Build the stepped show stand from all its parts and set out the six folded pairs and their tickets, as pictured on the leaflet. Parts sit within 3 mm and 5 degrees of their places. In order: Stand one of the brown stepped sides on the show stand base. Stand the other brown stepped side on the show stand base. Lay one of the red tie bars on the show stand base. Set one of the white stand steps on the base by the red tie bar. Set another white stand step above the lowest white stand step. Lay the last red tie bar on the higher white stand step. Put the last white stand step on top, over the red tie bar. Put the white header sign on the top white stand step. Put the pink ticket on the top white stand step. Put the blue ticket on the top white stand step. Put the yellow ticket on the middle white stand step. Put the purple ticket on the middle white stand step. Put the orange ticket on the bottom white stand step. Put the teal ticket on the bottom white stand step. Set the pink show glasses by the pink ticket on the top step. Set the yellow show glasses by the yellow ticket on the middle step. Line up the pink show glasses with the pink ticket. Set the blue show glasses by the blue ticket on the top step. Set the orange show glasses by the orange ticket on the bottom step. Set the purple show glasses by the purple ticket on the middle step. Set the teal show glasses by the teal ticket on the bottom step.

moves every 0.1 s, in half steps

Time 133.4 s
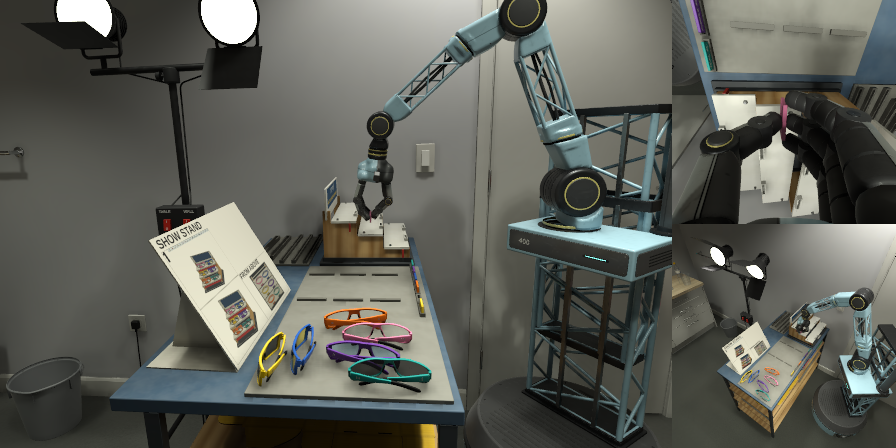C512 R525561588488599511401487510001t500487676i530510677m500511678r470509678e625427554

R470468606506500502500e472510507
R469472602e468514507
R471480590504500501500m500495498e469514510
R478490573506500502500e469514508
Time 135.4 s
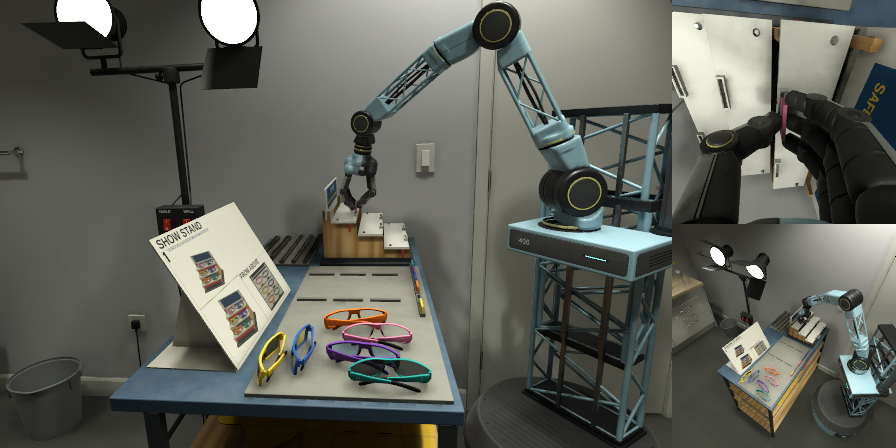C512 R515560616486598516401485508001t500487676i530510677m500511678r470509678e610433553

R498508499500500500500
R494504500
R496504501
R503502499t500507497i500498500
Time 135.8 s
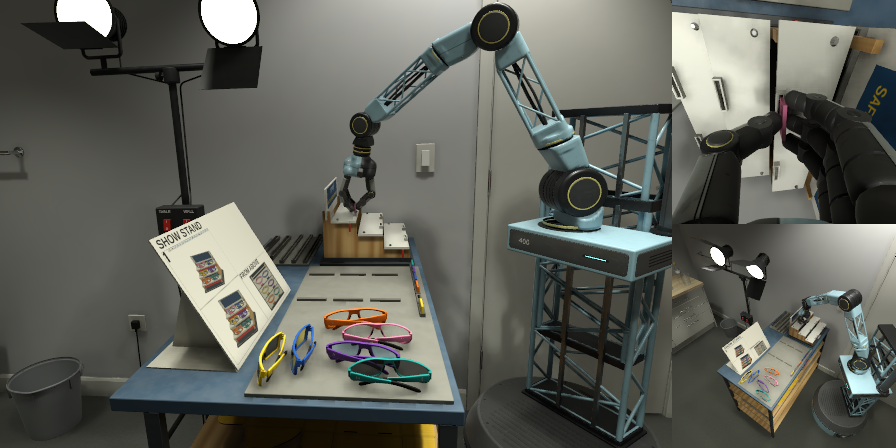C512 R515561616487598516401485508001t500487676i530510677m500511678r470509678e609434553

R504502495497500501500
R500502494496500501500
R500504500489500502500
R501506504482500502500e494506523
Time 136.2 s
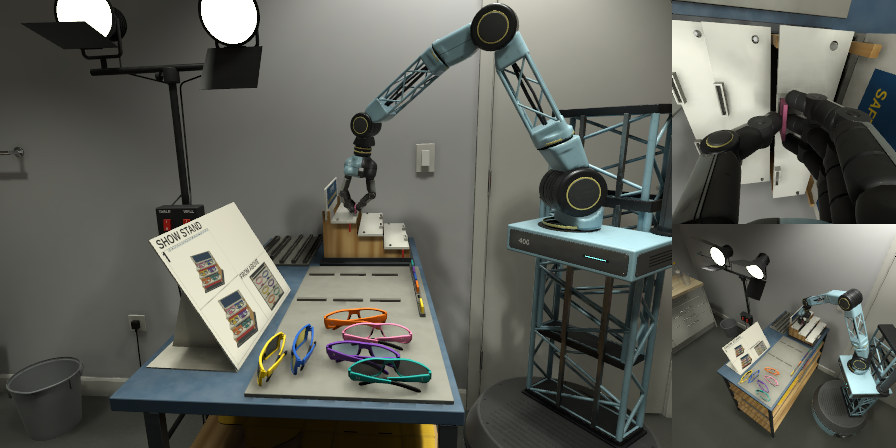C512 R515562616485598510402485509001t500487676i530510678m500511678r470509678e609434555

R502506507482500502500
R501508504487500502500e489506513
R501506503
R499504502
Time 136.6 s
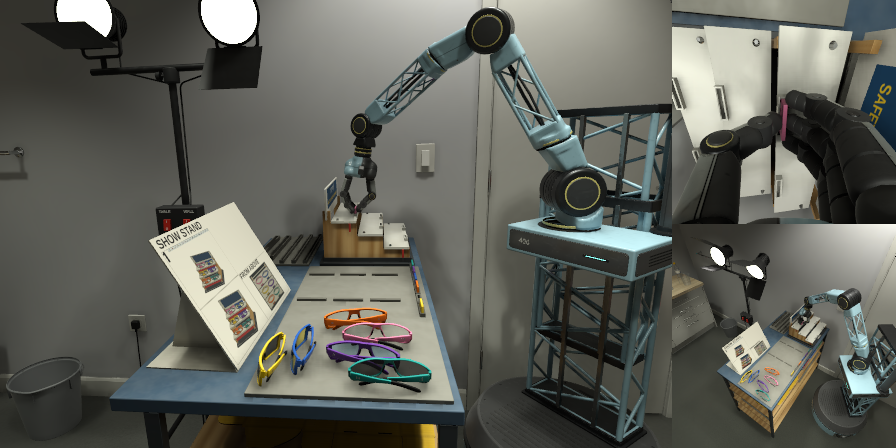C512 R515563616485599502402485510001t500487676i530510678m500511678r470509678e607435558

R500504500
hold
hold
hold
Rt500503499i500499500m500497499r500499500
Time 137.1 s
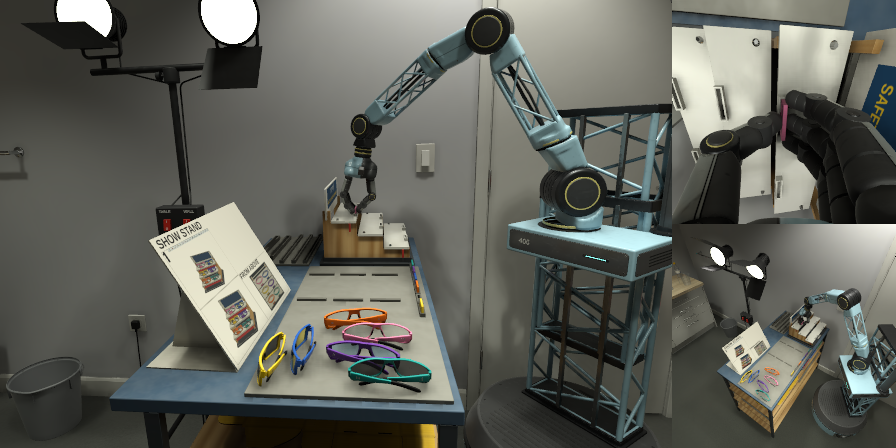C512 R515563616485599502402485511001t500487676i530510678m500511678r470509678e607435558

Rt500501500i500499500m500499500r500499500
Rt500499500i500501500m500501500r500501500
hold
Rt500499500i500502500m500501500r500501500
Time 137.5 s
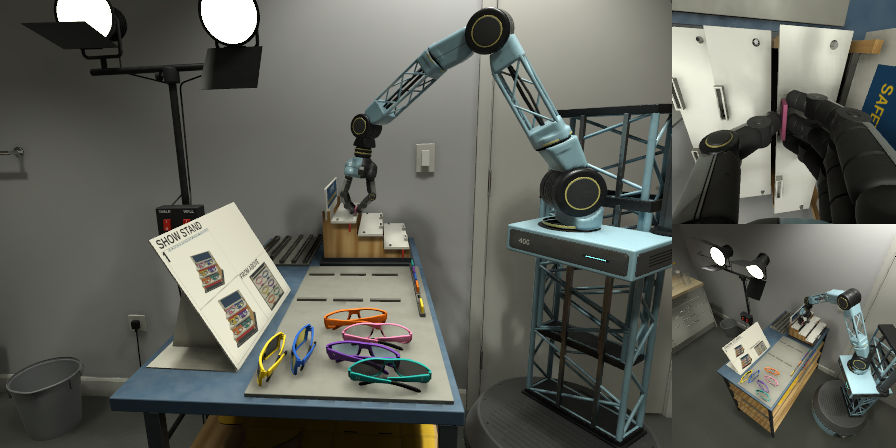C512 R515563616485599502402485511003t500486676i530511678m500512678r470510678e607435558

Rt500499500m500501500r500502500
Rt500497500i500503500m500503500r500503500
hold
Rr500503500
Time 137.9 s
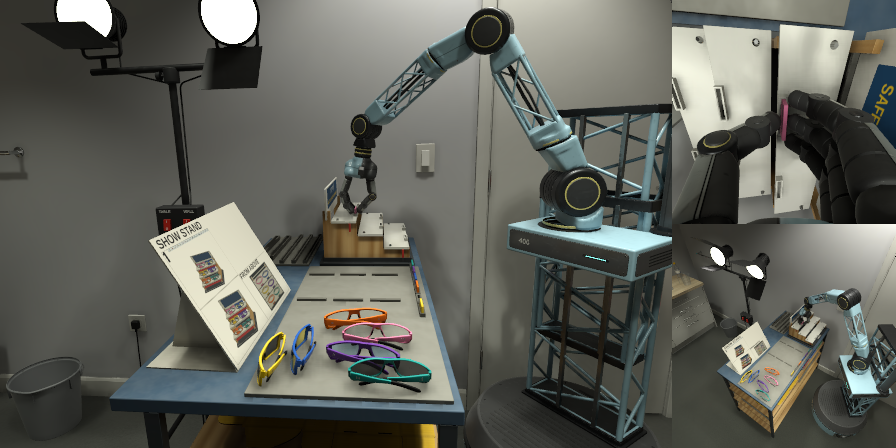C512 R515563616485599502402485511008t500483676i530514678m500515678r470513678e607435558

Ri500501500
R500488500
R503466499r500501500
R509454486t500499500i500502500m500501500r500502500
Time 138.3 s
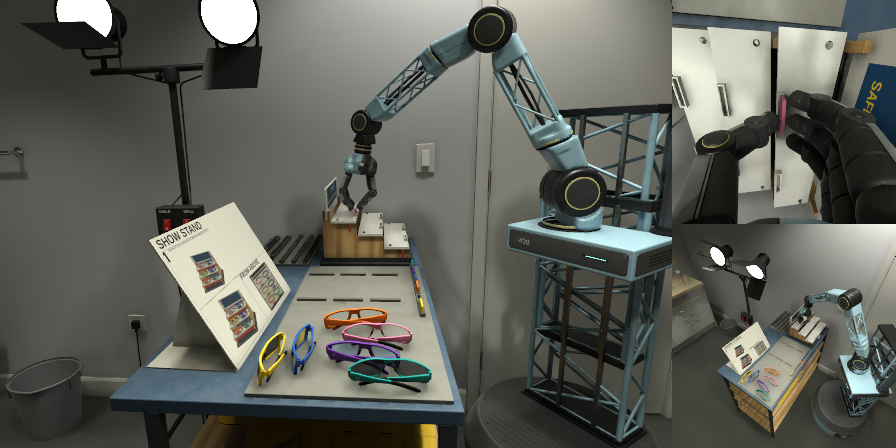C512 R515559616485599502402485511009t500483676i530515678m500515678r470515678e608434558

R518458464r500502500
R529480438
R542512415499500497500
R547534402
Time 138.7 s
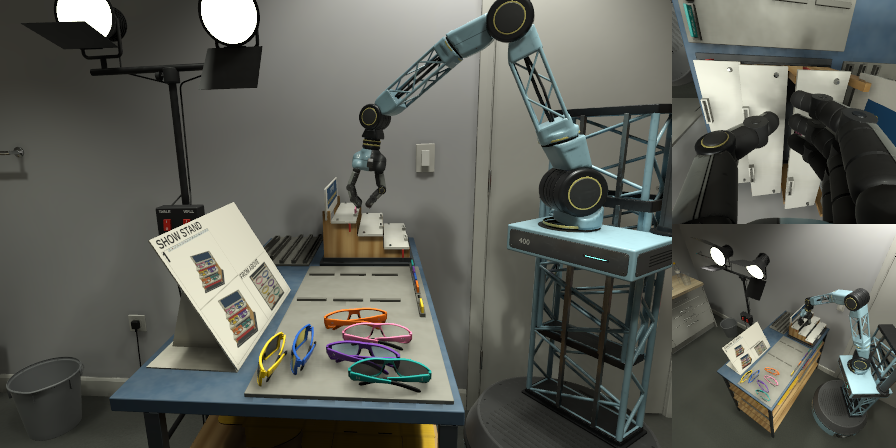C512 R523558601485599502402485511011t500482676i530516678m500516678r470516678e618429553

R547544400
R548546403499500497500
R547548402
R547550402499500497500
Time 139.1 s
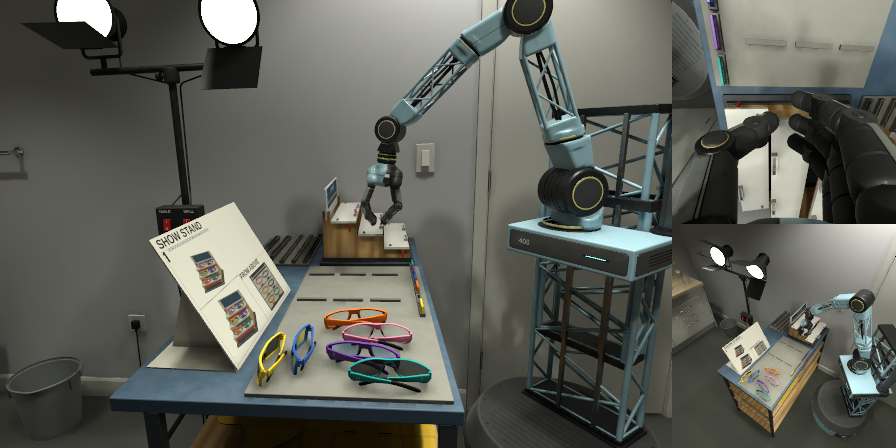C512 R533568579486599502402486511011t500482676i530516678m500516678r470516678e625426547

R547550402
R547550402499500497500
R546550404
R545550406499500497500
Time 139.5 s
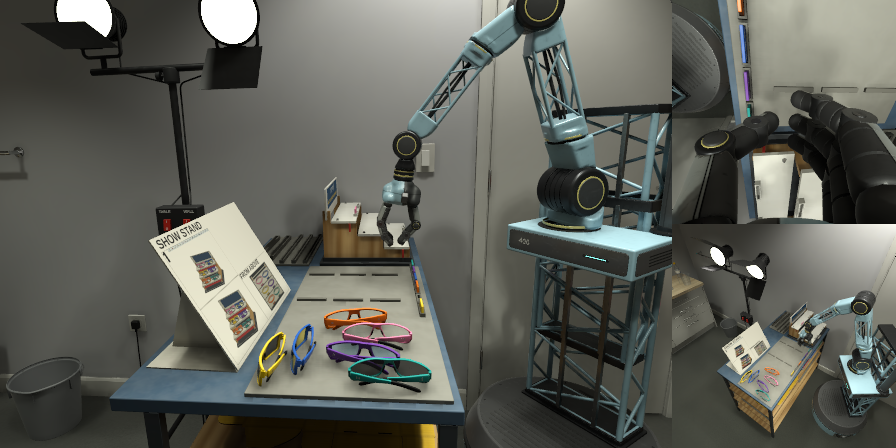C512 R543579558488599502401487511011t500482676i530516678m500516678r470516678e628426542

R543550411
R536546424499500497500
R532540437
R524536451
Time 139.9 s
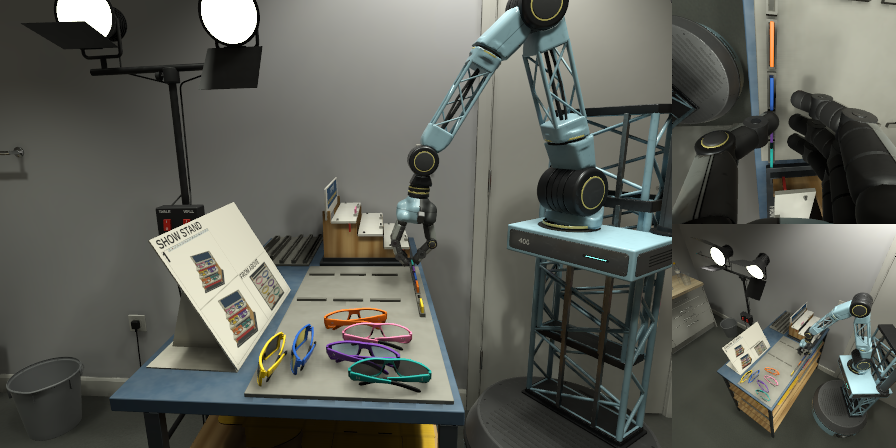C512 R551589542489599502401489511011t500482676i530516678m500516678r470516678e627427536

R518536464
R510528478
hold
hold
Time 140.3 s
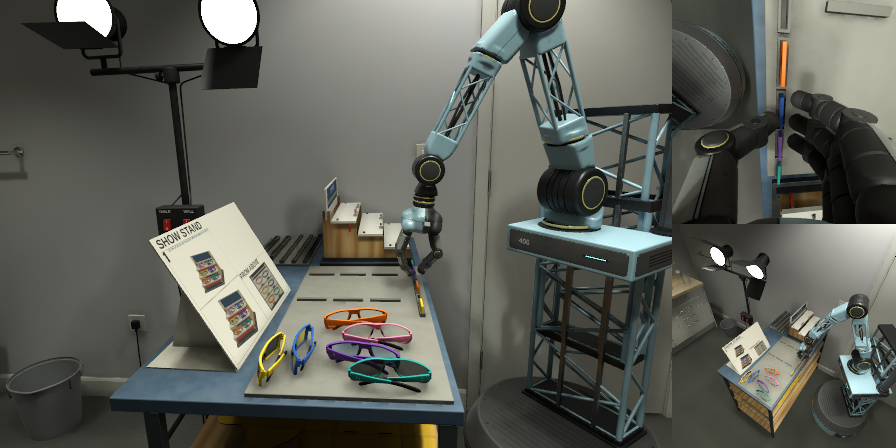C512 R553594538489599501401489511011t500482676i530516678m500516678r470516678e623428533

hold
hold
R500512500
R500526500500502500500
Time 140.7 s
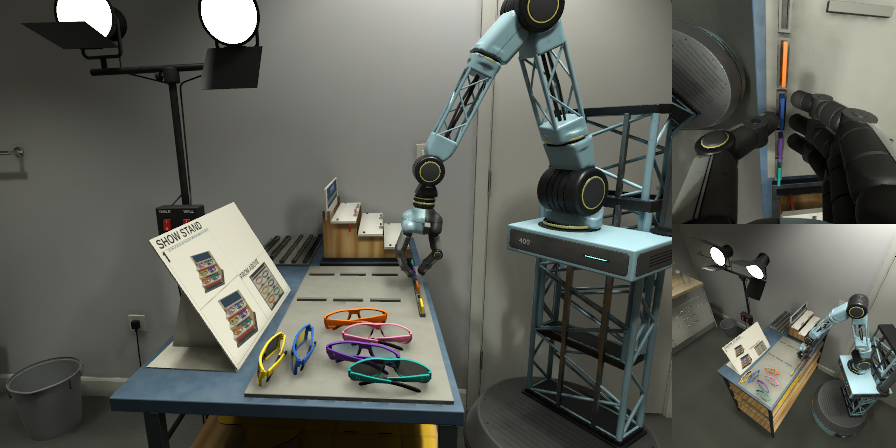C512 R553596538489599501401489511011t500482676i530516678m500516678r470516678e622428533

R500532500
R502526501
R502514501498500499500
hold
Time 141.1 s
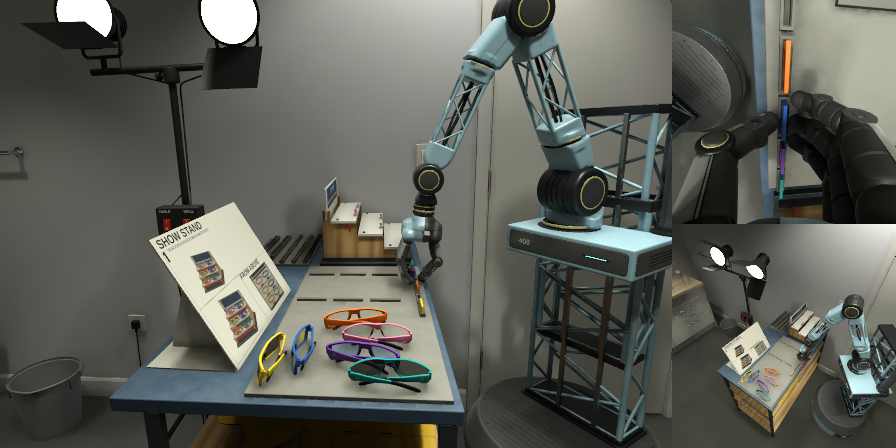C512 R553600538490599501401490512011t500482676i530516678m500516678r470516678e617431532

hold
Rt500502500i500498500m500497500r500498500
Rt500505500i500495500m500494500r500495500
Rt500505500i500495500
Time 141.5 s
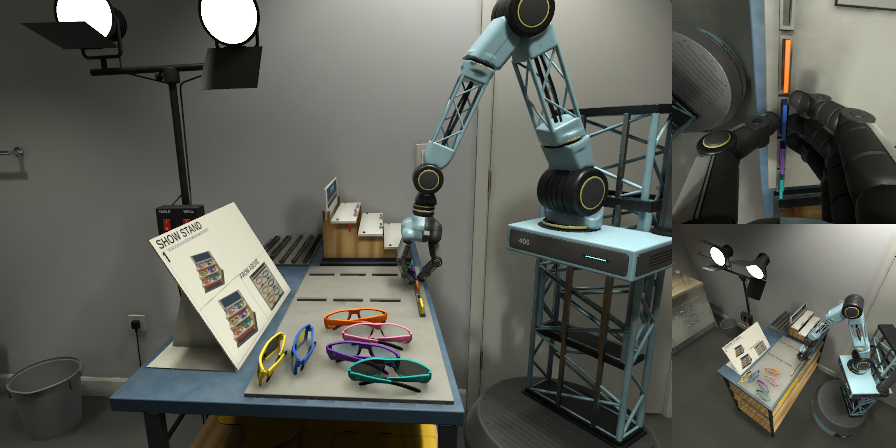C512 R553600538490599501401490512005t500484676i530514678m500512679r470513678e617431533

Rt500505500i500494500m500494500r500495500
Rt500503500i500494500m500498499r500495500
Rt500500499r500495500
Rt500504498i500499499m500496498r500500499
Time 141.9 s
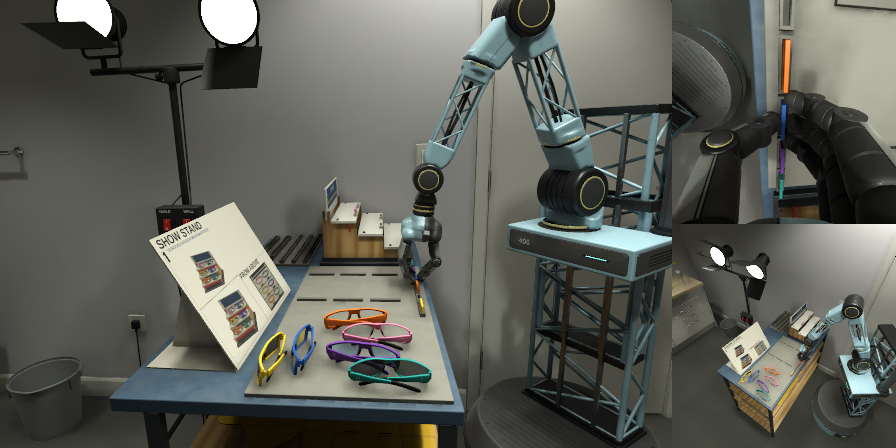C512 R553600538489599501401489512002t500485676i530509679m500511678r470509679e617431533

Rt500507497i500499498m500495498r500499499
R500498500t500510496i500498498m500494498r500499498
R500484500r500498499
R500470500t500508497r500497499
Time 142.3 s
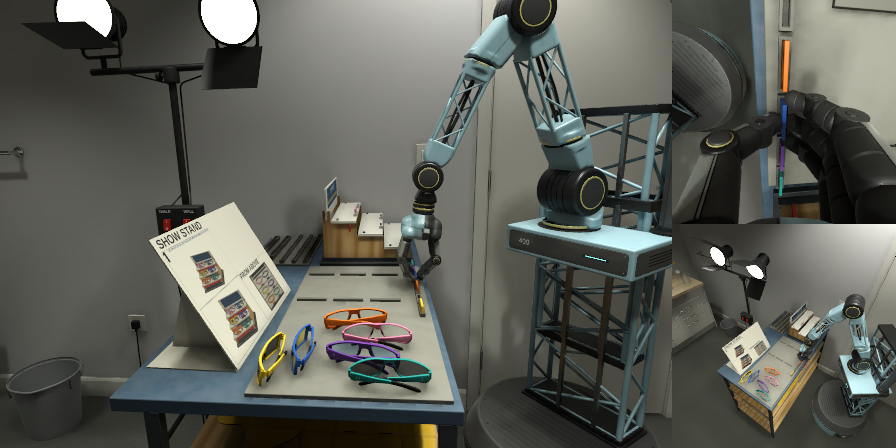C512 R553598538489599501401489512000t500487676i530509678m500511678r470510678e618430533

R500466500
R500470500
R500482500
hold
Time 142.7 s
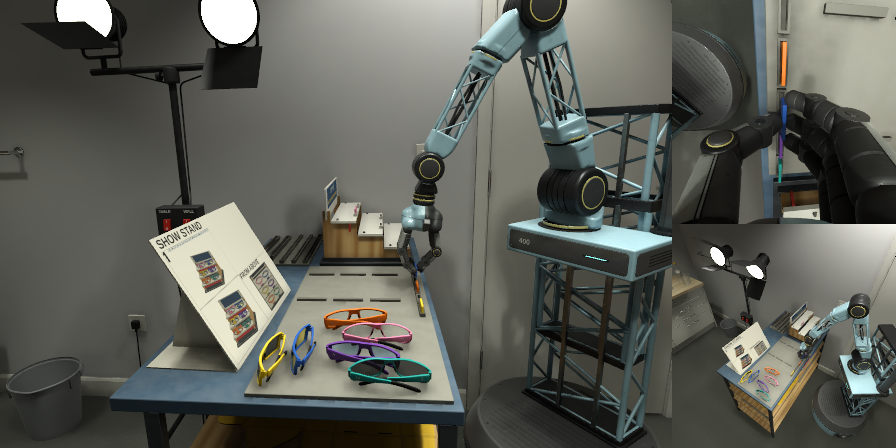C512 R553593538489599501401489512000t500487676i530509678m500511678r470510678e624428534

hold
hold
R494482517
R488462538502500501500
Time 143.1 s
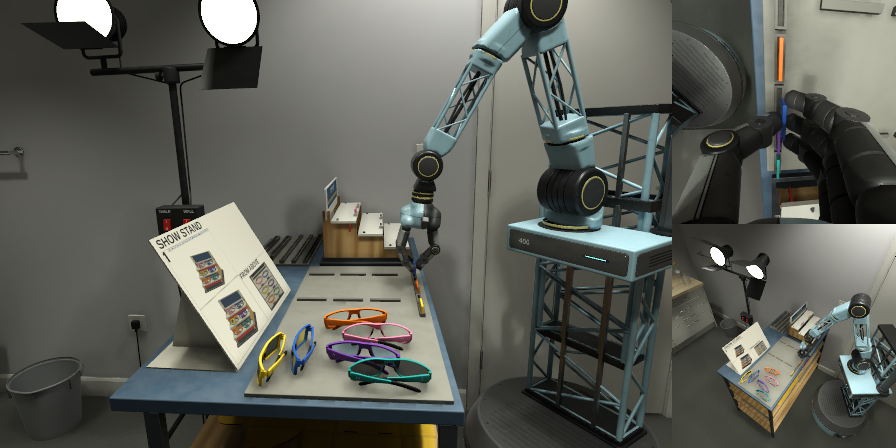C512 R552590540489599501401489512000t500487676i530509678m500511678r470510678e625427534

R483452568503500499500
R474452593504500499500
R469458608504500499500
R467460614504500499500
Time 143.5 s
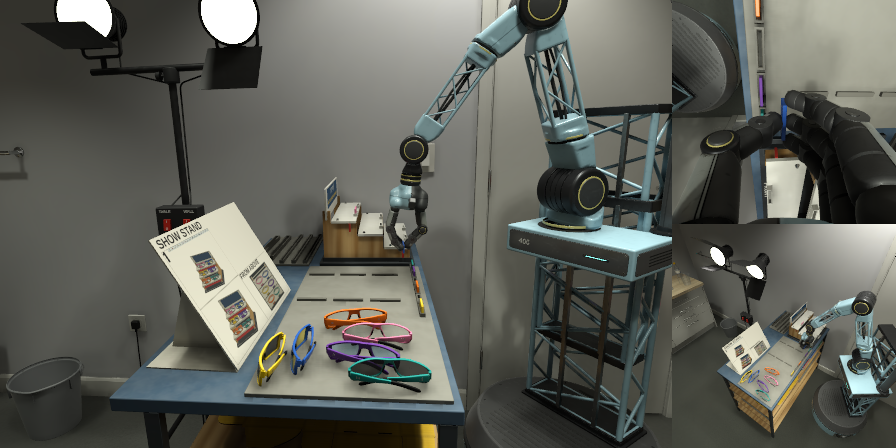C512 R547580561490599503401489512000t500487676i530509678m500511678r470510678e629425541

R467464614504500499500
R469466614506500500500
R469466614506500500500
R467466614506500500500
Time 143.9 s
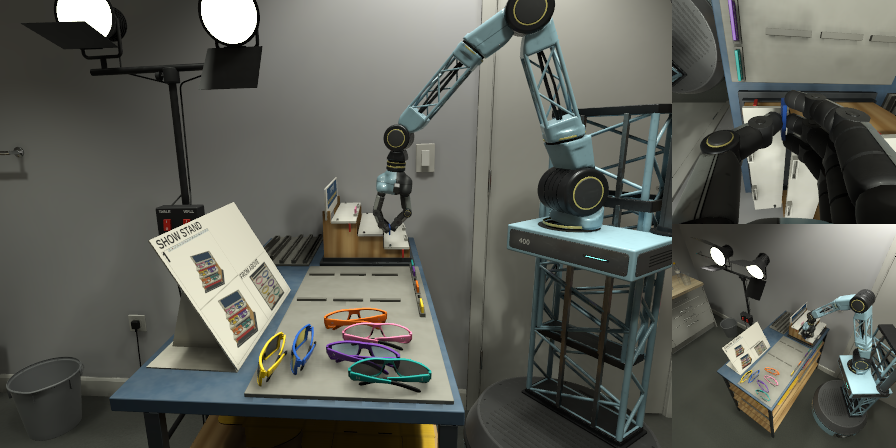C512 R540572587490599506401489511000t500487676i530509678m500511678r470510678e626426547

R467468614
R469468614506500500500
R468466616506500500500
R467466614506500500500
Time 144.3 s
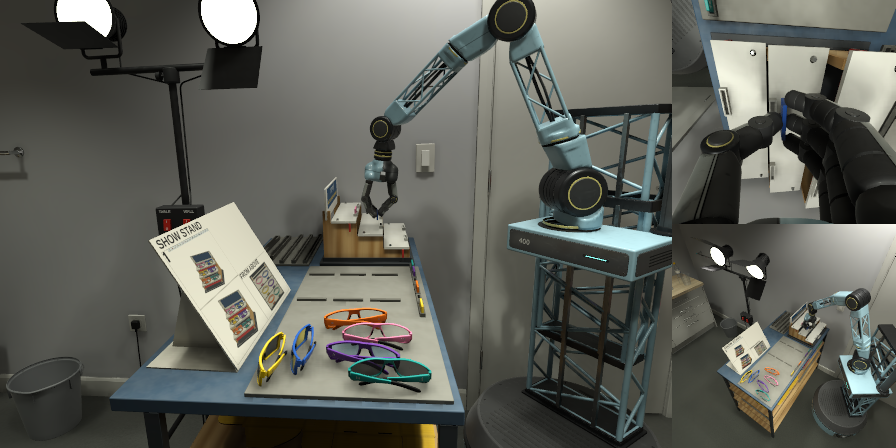C512 R532565612490599510401489510000t500487676i530509678m500511678r470510678e619429553

R469468614506500500500e459520525
R469468614506500500500
R467470614e449528524
R469474612504500499500e439534516
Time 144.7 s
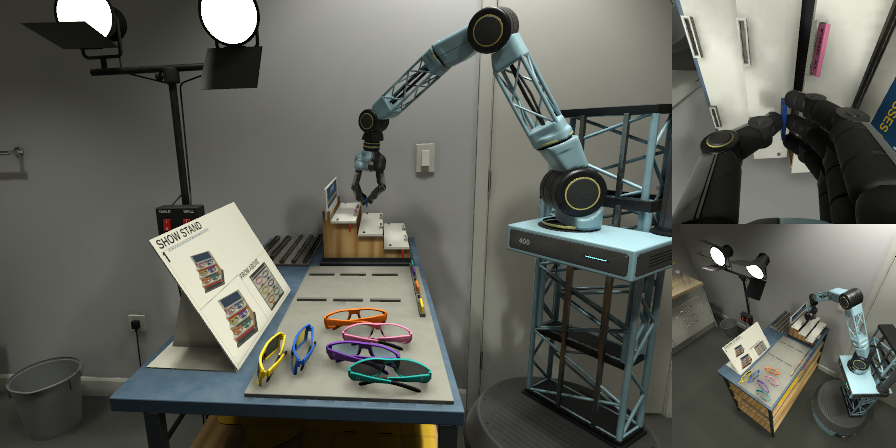C512 R526558637491599512401489510000t500487676i530509678m500511678r470510678e609434559

R473480597506500500500e440534512
R477488579e449532511
R484502562e453530506
R488514545504500501500e459528502
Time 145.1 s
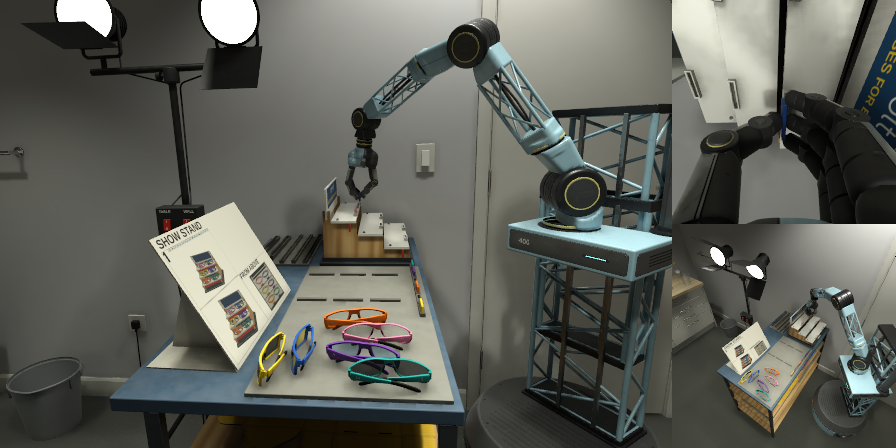C512 R521557654491598514401489510000t500487676i530509678m500511678r470510678e597442562

R494510523e477516498
R500502506
hold
hold
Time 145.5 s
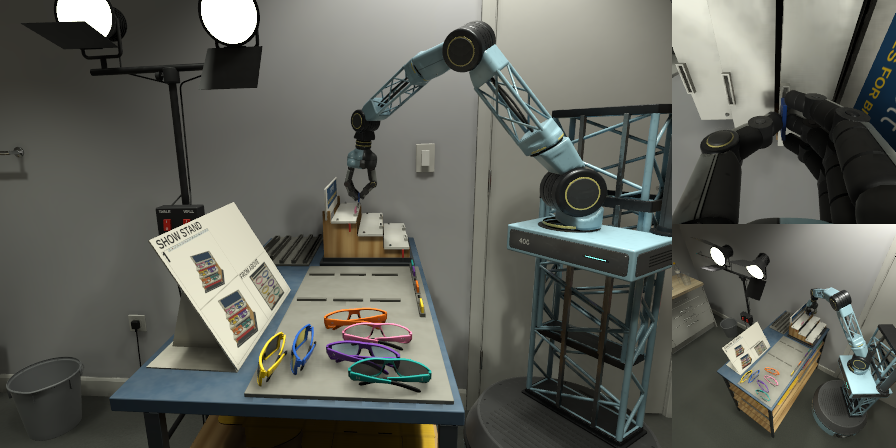C512 R520557656490598516401488510000t500487676i530509678m500511678r470510678e594444562

hold
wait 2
R499500497
hold
hold
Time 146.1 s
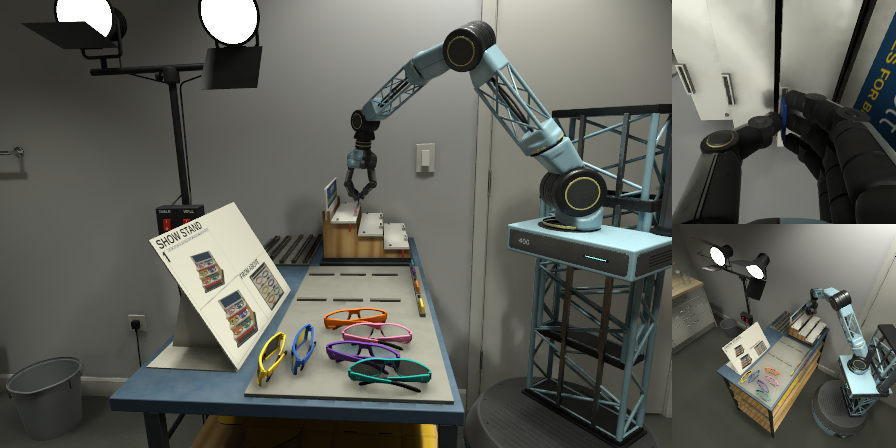C512 R520557655490598516401488510000t500487676i530509678m500511678r470510678e594444561

hold
hold
Re489506490
Re483510481
Re482512480
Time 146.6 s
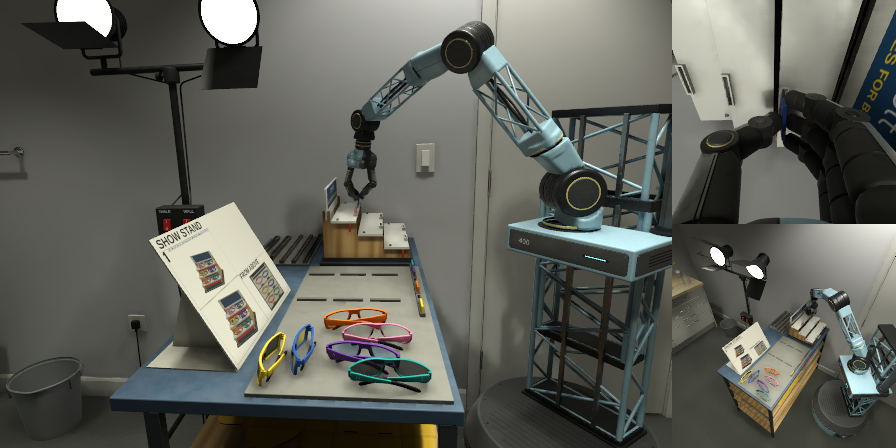C512 R520557655490598516401488510000t500487676i530509678m500511678r470510678e592445559

R502502501i500498499r500496498
R499508497e488508493
R497512497498500499500
R497512497
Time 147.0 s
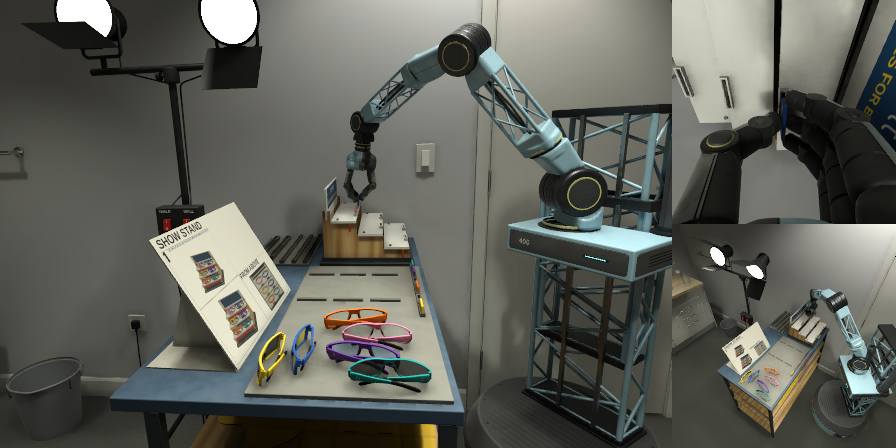C512 R520559655490598515401489510000t500487676i530510678m500511678r470509677e589447558

R500508500
R496506499
R494504500
R497504501
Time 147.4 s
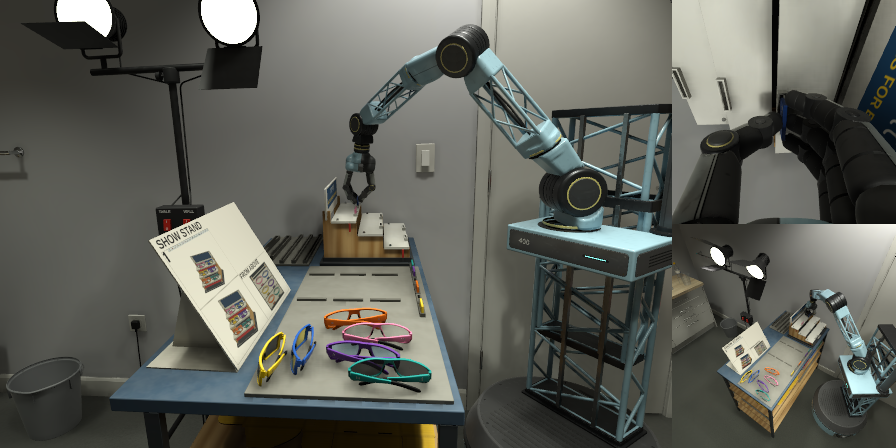C512 R519561655490598515401489510000t500487676i530510678m500511678r470510677e588447558

R503502499
R503502492497500501500
R500502494493500502500
R502504501487500502500
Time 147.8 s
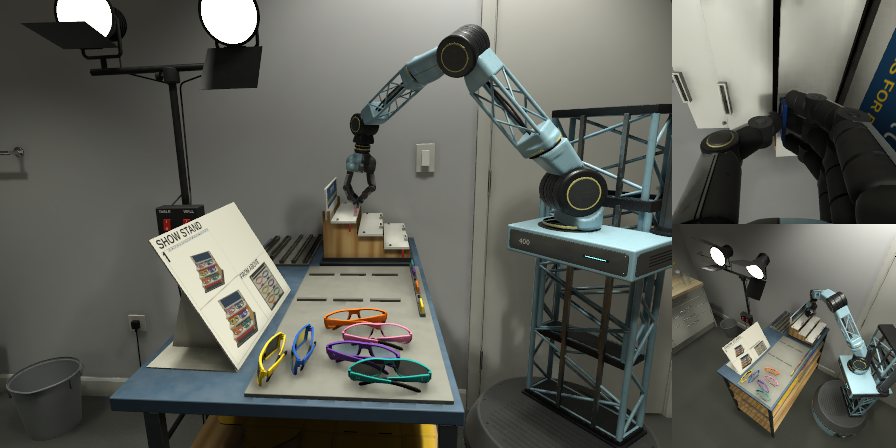C512 R519561654490599511401489510000t500487676i530510678m500511678r470509677e589447559

R502506507482502502500e486516527
R502508507484500503500
R501508504489500502500e484516513
R501504504e488510504
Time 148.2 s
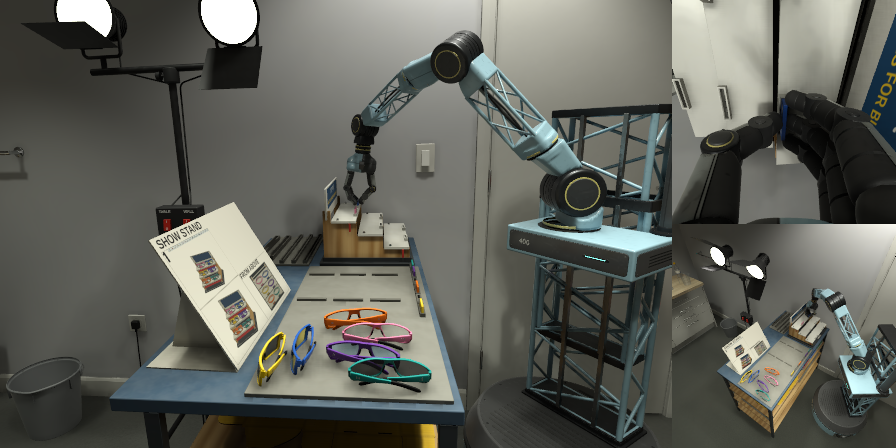C512 R519563655488599501401488512000t500487676i530510678m500511678r470509677e586450564

R498506499
hold
hold
hold
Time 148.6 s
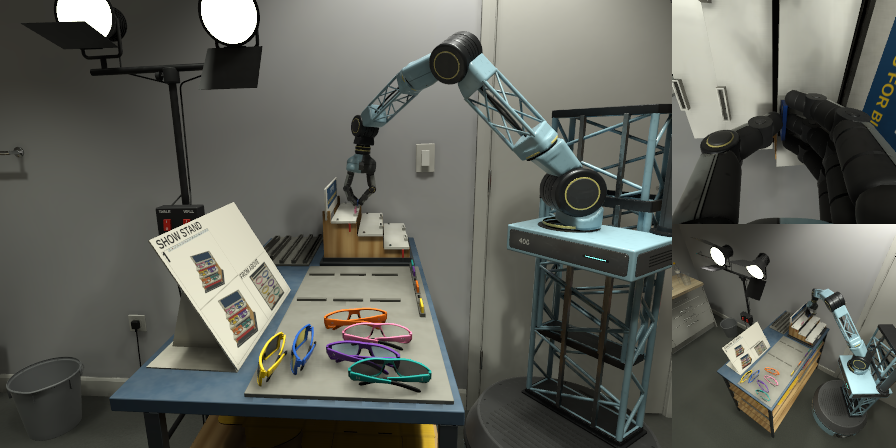C512 R519563655488599501401488512000t500487676i530510678m500511678r470509677e585451564

Rt500505498i500498499m500496499r500498499
Rt500501500i500499500m500499500r500499500
Rt500499500i500501500m500501500r500501500
hold
Rt500499500i500501500m500501500r500501500
Rt500499500i500502500m500501500r500501500
Rt500497500i500503500m500503500r500503500
hold
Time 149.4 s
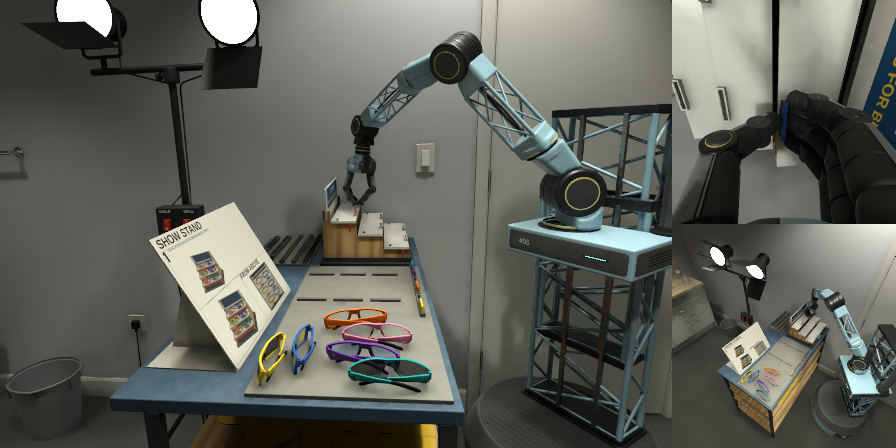C512 R519563655488599501401488512005t500485676i530512678m500513679r470512678e585451564

Ri500502500
hold
R502492501i500501500m500500499r500501500
R502472501
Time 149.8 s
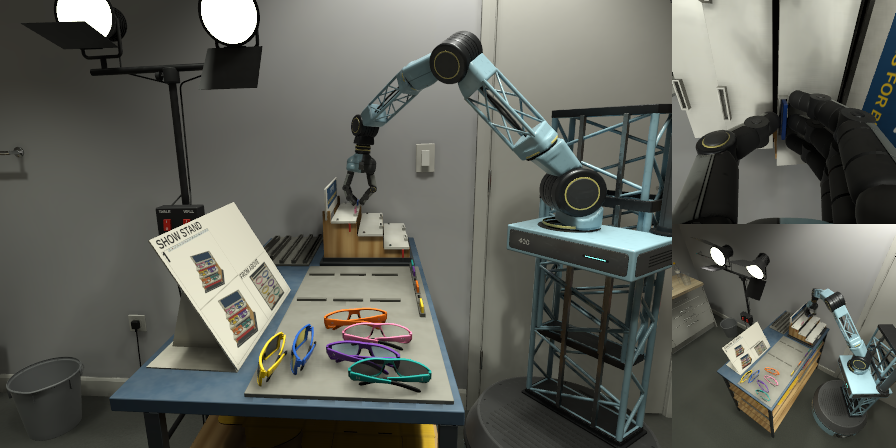C512 R519562655488599501401488512009t500483676i530514678m500515678r470514678e586451564

R502454490t500498500i500502500m500502499r500503500
R506452462i500502500m500502500
R510464431t500499500
R519488402501500498500
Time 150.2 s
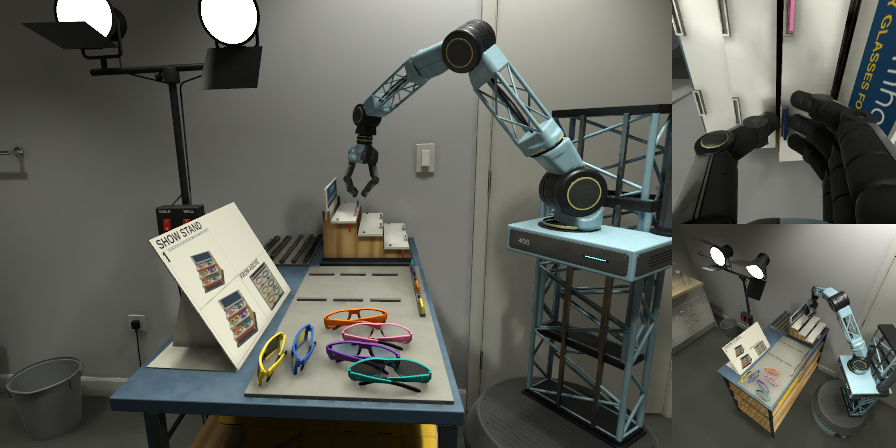C512 R521553644488599501401488512012t500481676i530516678m500516678r470517678e592444558

R521510384e544464431
R519522377e546468434
R519524377e547472441
R521526380
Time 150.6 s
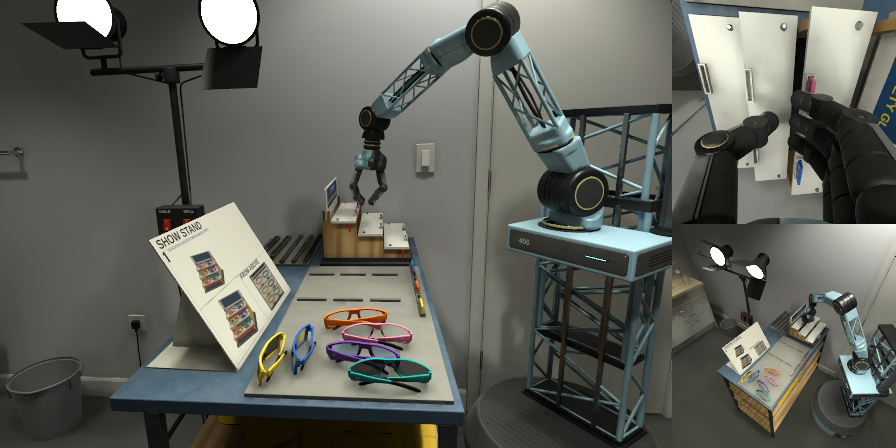C512 R526558617488599502401488512012t500481676i530516678m500516678r470517678e603437544

R521528380499498497500
R521528380
R521526380
R521526380e543484458
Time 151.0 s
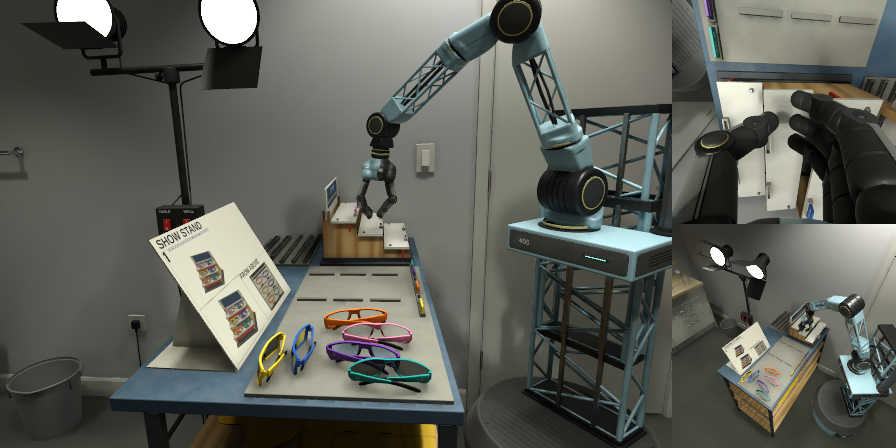C512 R530564591489599502401489511012t500481676i530516678m500516678r470517678e614432534

R521528380e539488459
R519528379e537490462
R521528380e534492466
R521528380e532494465
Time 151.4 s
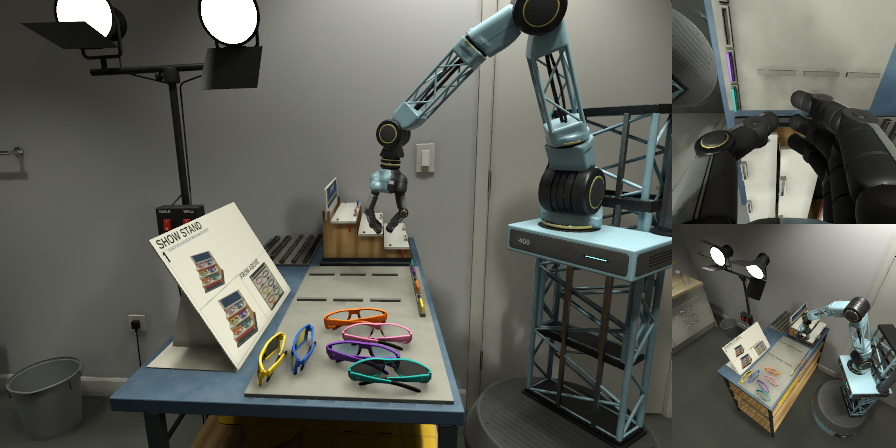C512 R535571564489599502401489511012t500481676i530516678m500516678r470517678e623430526

R521528380e528498464
R521528380
R518526381
R520528382498498499500
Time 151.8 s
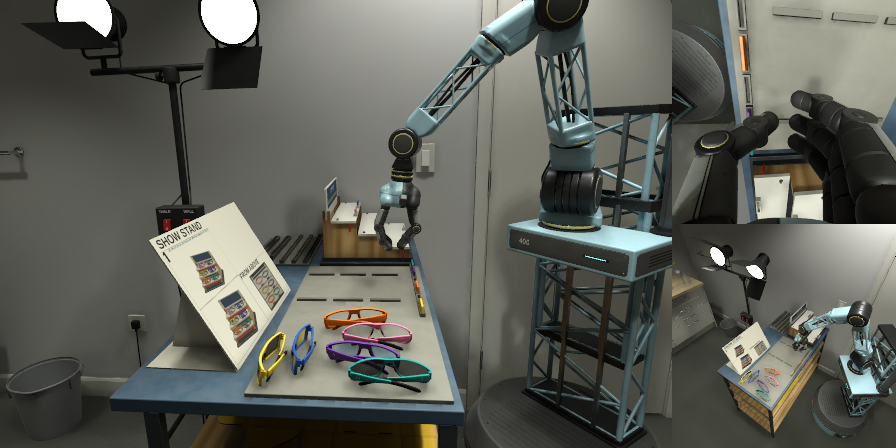C512 R539577538490599502401489511012t500481676i530516678m500516678r470517678e628430517

R521528380
R521528380
R520530382e512516443
R519532385
